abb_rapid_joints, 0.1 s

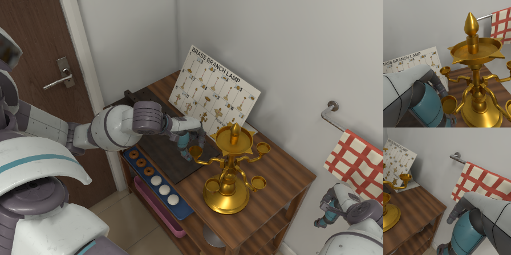R joints 76 77 -75 88 111 -44 -19, 671 -503 222, -9 24 -97, 93 37 1, 34, tips 21 20 153, 21 96 155, 9 54 93. L joints 38 13 -48 129 0 -103 65, 534 -83 231, 8 -25 -97, -99 -16 -4, 28, tips 22 -25 153, 22 -90 155, 9 -56 78. Torso joints 538. Base. Camera 61 -608 1117, 44 51 -74, 76 -65 0
T_ROB_R: MoveAbsJ [76.0,76.5,-75.5,88.1,110.6,-44.1,-19.0], vmax, fine, tool0;
T_ROB_R: g_MoveTo 34.4;
T_ROB_R: Set_thumb [21.3,20.1,153.3];
T_ROB_R: Set_index [21.3,95.6,155.0];
T_ROB_R: Set_middle [8.6,54.2,92.7];
T_ROB_L: MoveAbsJ [38.2,13.2,-47.8,128.5,-0.4,-103.1,65.1], vmax, fine, tool0;
T_ROB_L: g_MoveTo 27.5;
T_ROB_L: Set_thumb [21.8,-25.2,153.2];
T_ROB_L: Set_index [22.0,-90.1,154.8];
T_ROB_L: Set_middle [9.0,-56.2,78.5];
Set_torso [537.9];
Set_base [0.0,0.0,0.0];

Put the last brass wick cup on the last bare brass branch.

T_ROB_R: g_MoveTo 34.2;
T_ROB_R: Set_thumb [21.0,20.6,153.3];
T_ROB_R: Set_index [21.2,95.2,154.9];
T_ROB_R: Set_middle [8.5,54.7,92.5];
T_ROB_L: g_MoveTo 33.0;
T_ROB_L: Set_thumb [22.3,-20.2,153.2];
T_ROB_L: Set_index [21.5,-95.1,154.8];
T_ROB_L: Set_middle [9.1,-55.7,80.4];
